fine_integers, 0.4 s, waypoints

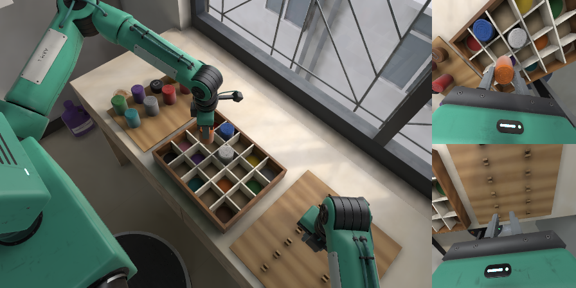R 503 -382 189, 0 0 -100, 1 -100 0, 25. L 549 67 170, 0 0 -100, -71 -71 0, 44. Base. Camera 191 -337 935, 38 38 -85, 73 -68 2
50270,-38184,18875,31415,142,-48,2454,54896,6671,17038,-28995,12033,-3,4383,0,0,0

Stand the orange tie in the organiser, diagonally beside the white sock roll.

50260,-38203,18863,31414,142,-42,2454,51236,-6414,16147,-29027,12053,-27,4223,-1,-4,-3
